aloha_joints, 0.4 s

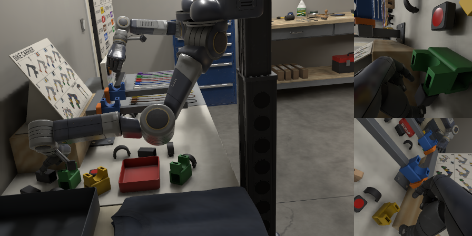R joints 84 83 -82 95 118 -79 -86, 423 -325 200, 25 0 -97, 0 100 0, 39, tips 15 10 124, 15 84 126, 6 44 74, -10 40 66, -22 39 59. L joints 44 55 -55 49 95 -84 -141, 597 243 54, 56 -31 -76, 48 88 0, 33, tips 15 -14 124, 15 -80 125, 7 -43 74, -10 -41 66, -21 -39 60. Torso joints 575. Base. Camera 213 1307 560, -2 -94 -34, -100 5 -8
[0.764, 0.963, -0.967, 0.858, 1.656, -1.465, -2.469, 0.34, 0.015, -0.014, 0.124, 0.015, -0.080, 0.125, 0.007, -0.043, 0.074, -0.010, -0.041, 0.066, -0.021, -0.039, 0.060, 1.462, 1.448, -1.423, 1.651, 2.060, -1.387, -1.492, 0.40, 0.015, 0.010, 0.124, 0.015, 0.084, 0.126, 0.006, 0.044, 0.074, -0.010, 0.040, 0.066, -0.022, 0.039, 0.059, 0.575, 0.000, 0.000, 0.000]

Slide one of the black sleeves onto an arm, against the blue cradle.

[0.748, 0.962, -0.963, 0.837, 1.654, -1.455, -2.479, 0.27, 0.015, -0.019, 0.124, 0.015, -0.075, 0.125, 0.007, -0.043, 0.074, -0.010, -0.040, 0.065, -0.021, -0.039, 0.059, 1.461, 1.448, -1.423, 1.650, 2.060, -1.387, -1.493, 0.41, 0.015, 0.010, 0.124, 0.015, 0.084, 0.126, 0.006, 0.044, 0.073, -0.010, 0.040, 0.066, -0.021, 0.039, 0.059, 0.575, 0.000, 0.000, 0.000]
